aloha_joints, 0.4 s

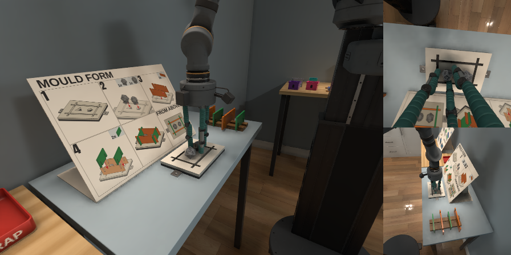R joints 45 19 59 104 -6 19 -25, 330 -444 33, 0 -1 -100, 67 74 -1, 36. Torso joints 865. Camera 768 -179 307, -77 -51 -39, -54 84 -3
[0.785, 0.333, 1.026, 1.819, -0.113, 0.330, -0.442, 0.28, 0.865]

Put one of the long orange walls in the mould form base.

[0.785, 0.333, 0.971, 1.846, -0.120, 0.362, -0.452, 0.32, 0.865]
